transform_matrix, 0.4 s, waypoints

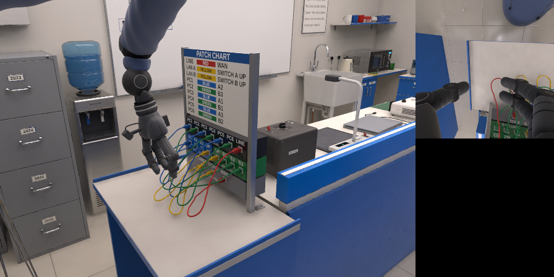R 559 -325 1075, 17 -17 -97, 7 98 -16, 60, tips 0 -42 168, 15 41 169, -15 41 169. Base. Camera 181 -1051 1464, 55 76 -34, 80 -59 -2
matrix: -0.984 0.067 0.165 0.559 0.038 0.984 -0.172 -0.325 -0.174 -0.163 -0.971 1.075; gripper: 0.060; thumb: 0.000 -0.042 0.168; index: 0.015 0.041 0.169; middle: -0.015 0.041 0.169
base: 0.000 0.000 0.000

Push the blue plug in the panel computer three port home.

matrix: -0.985 0.067 0.158 0.540 0.038 0.983 -0.180 -0.344 -0.168 -0.171 -0.971 1.065; thumb: 0.000 -0.043 0.167; middle: -0.015 0.040 0.170
